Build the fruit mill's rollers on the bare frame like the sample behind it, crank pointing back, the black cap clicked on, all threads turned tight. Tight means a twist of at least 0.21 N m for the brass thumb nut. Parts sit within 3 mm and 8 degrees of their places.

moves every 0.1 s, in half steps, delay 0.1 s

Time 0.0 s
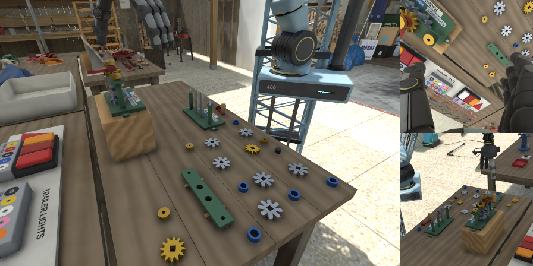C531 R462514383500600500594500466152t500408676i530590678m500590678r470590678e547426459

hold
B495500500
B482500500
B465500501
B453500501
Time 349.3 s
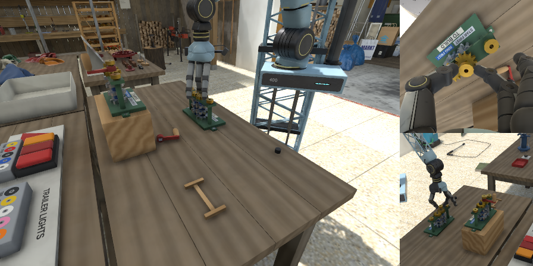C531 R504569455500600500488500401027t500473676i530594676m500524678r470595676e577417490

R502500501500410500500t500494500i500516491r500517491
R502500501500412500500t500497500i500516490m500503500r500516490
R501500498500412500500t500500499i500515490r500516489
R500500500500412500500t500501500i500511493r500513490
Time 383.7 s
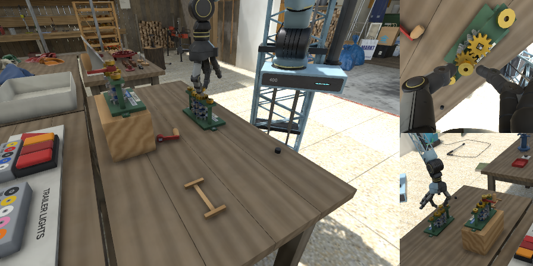C531 R504569455500600500539500592037t500469676i530625657m500529678r470625657e584419476

R500500500500496500500t500505500m500495500
R500500500500494500500t500505500
R500498500500494500500t500505500m500495500
R500498500500496500500t500499500m500495500
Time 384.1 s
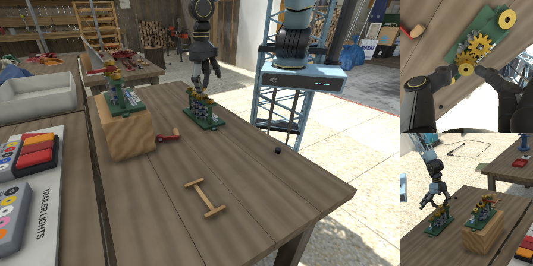C531 R504569455500600500537500593030t500472676i530625657m500525678r470625657e584419476

R502500501500492500500t500499500m500495500
R502500501500472500500t500504499m500496499r500499501
R500500500500450500500t500510497i500495504m500490496r500495505
R498500499500428500500t500515495i500493506m500483493r500493506
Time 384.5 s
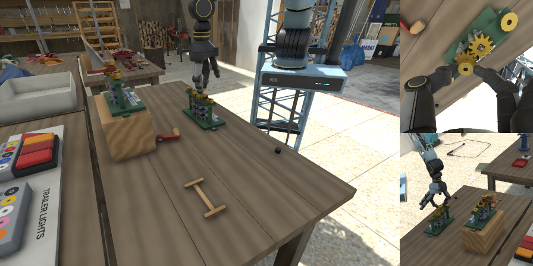C531 R504569455500600500528500596027t500472676i530625657m500522678r470625657e584418477

R498500499500414500500t500514495i500493506m500481492r500493506
R498498499500408500500i500492506m500480492r500492506
R498498499500408500500i500492506r500492506
R499498497499408502500i500492506r500492506
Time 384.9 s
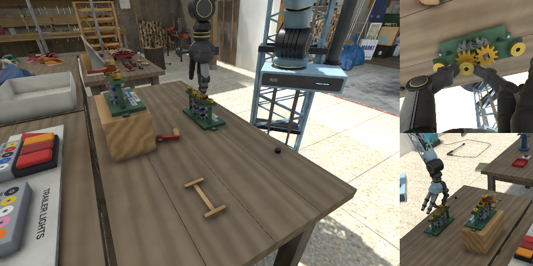C531 R504569456500600501471500596023t500476675i530617664m500522678r470617664e582418480

R499498497497408501500i500492505r500492505
R499498497498406499500t500512496i500492505r500493505
R500498496500406500500i500493504r500495503
R500498496500408500500i500493504r500496502
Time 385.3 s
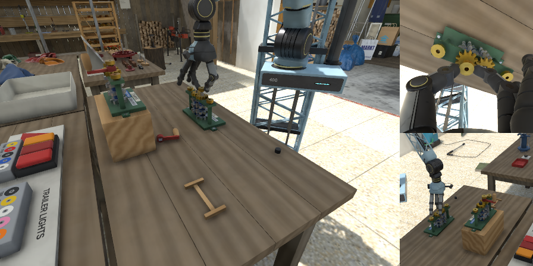C531 R504569456500600500418500558023t500476675i530606671m500523678r470607671e581418483

R502498496500408500500i500494503r500499500
R502498495498408499500r500498501
R502498495498410499500i500496501r500496502
R502500495501412498500
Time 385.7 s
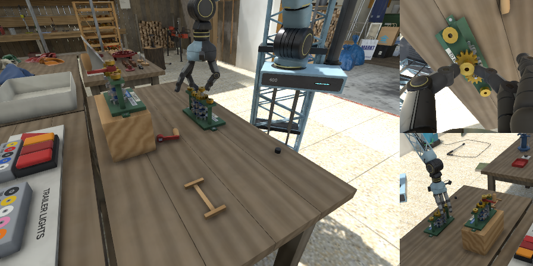C531 R504569456499600500400499495023t500477675i530599674m500523678r470604672e580417486

R504498495501410498500i500496501
R505498494500410500500i500498501r500497501
R507500494498410499500
R507498494501412498500m500478492r500497501
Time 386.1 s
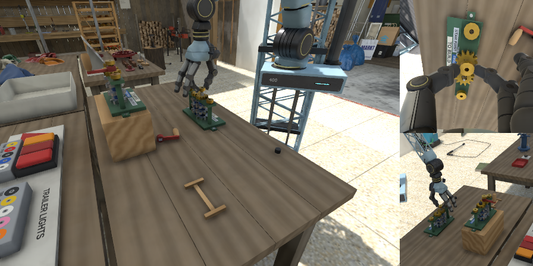C531 R503569456499600500423500436023t500477675i530595676m500523678r470599675e579417488

R505498498501412498500r500497501
R503498497500410500500
R505498498500410500500
R505500498501410498500
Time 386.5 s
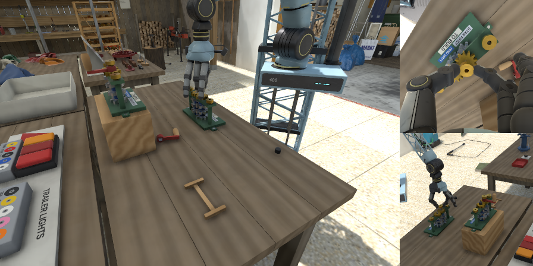C531 R504569455499600500476500403022t500476675i530595676m500522678r470595676e578417490

R505500498501412498500
R504498500501412498500
R504498500500410500500
R504500500500410500500
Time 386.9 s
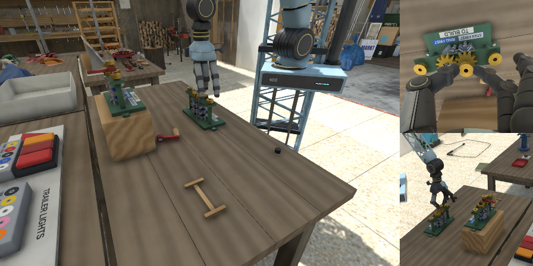C531 R504569455500600500539500408022t500476675i530595676m500521677r470595676e577417492

R504500500500412500500
R504500500501412498500
R504500500501410498500
R504500502500410500500
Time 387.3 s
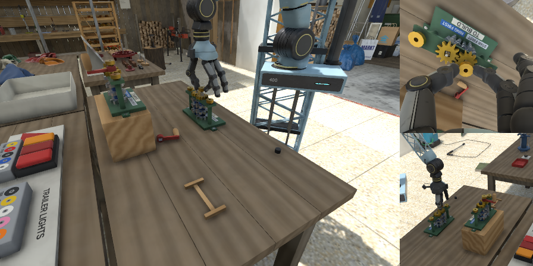C531 R504569455500600500586500449022t500475676i530595676m500520677r470595676e576417494

R502500501500412500500
R503500499500422500500
R503500499501454498500
R502498501500484500500
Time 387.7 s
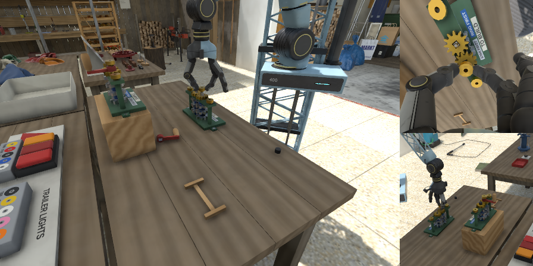C531 R504569455500600500600500508022t500475676i530595676m500520677r470595676e575417496

hold
Rm500482493
R503500499t500510497m500487495r500499500
hold
Rt500504499m500494498
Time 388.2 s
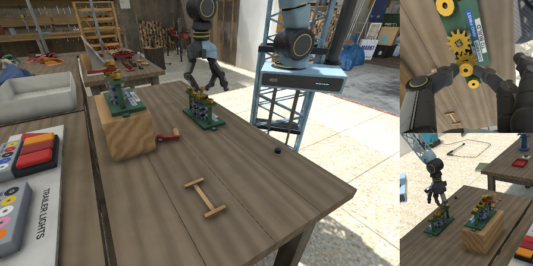C531 R504568455500600500599500516022t500475676i530595676m500521677r470594676e575417496

R502500501501504498500t500500499m500499500r500501500
R502500501501510498500t500499500m500501500
R501500498500516500500
R500500500500538500500m500501500
R502500501500566500500t500499500m500502500
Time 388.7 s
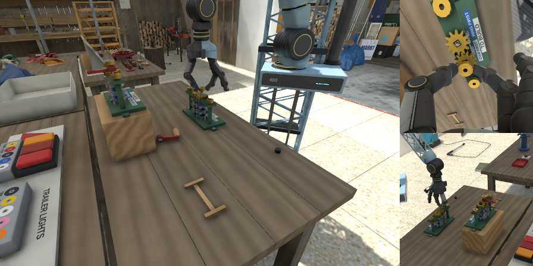C531 R504568455500600500600500509026t500473676i530595676m500522678r470595676e575417496

R500500500500584500500t500496500i500505497m500506500r500505497
R502500501500588500500t500495500i500516492m500506500r500516491
R500500500500588500500t500495499i500517491r500517491
R500500500500588500500t500498499i500519488r500516490
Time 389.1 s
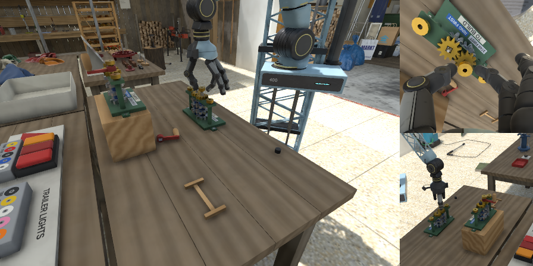C531 R504568455500600500590500457034t500469676i530601673m500527678r470601673e576417494

R500500500500590500500t500501500i500514489r500514490
R499500502500590500500i500511491r500511491
R500498500500588500500r500508494
R500498500500588500500i500504497
